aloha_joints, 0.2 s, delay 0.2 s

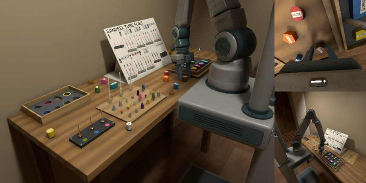R joints 25 29 -5 137 2 25 -9, 310 -148 24, -19 8 -98, -39 -92 0, 45. Torso joints 561. Base. Camera -131 835 480, 54 -71 -46, -80 -60 -3
[0.438, 0.513, -0.086, 2.398, 0.041, 0.438, -0.154, 0.41, 0.561, 0.000, 0.000, 0.000]

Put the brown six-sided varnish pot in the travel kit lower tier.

[0.438, 0.513, -0.086, 2.399, 0.041, 0.437, -0.154, 0.00, 0.562, 0.000, 0.000, 0.000]
